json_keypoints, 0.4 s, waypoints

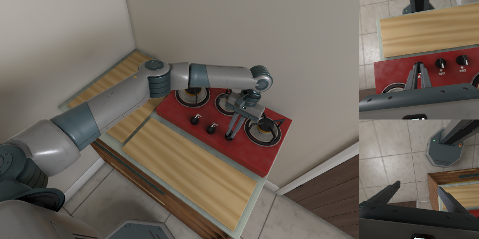R 360 -356 296, -1 0 -100, 0 100 0, 128. L 679 111 125, -30 -8 -95, -26 96 0, 11. Base. Camera 256 -64 827, 36 43 -83, 77 -64 0
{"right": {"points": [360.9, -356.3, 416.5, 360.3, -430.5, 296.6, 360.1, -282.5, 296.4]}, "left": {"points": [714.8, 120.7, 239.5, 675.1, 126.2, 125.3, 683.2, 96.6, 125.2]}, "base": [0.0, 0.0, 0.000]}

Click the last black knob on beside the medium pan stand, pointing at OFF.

{"right": {"points": [361.2, -357.1, 416.2, 360.5, -431.0, 296.2, 360.4, -283.0, 296.2]}, "left": {"points": [715.0, 120.2, 238.0, 676.5, 120.7, 123.9, 681.8, 101.4, 123.8]}}
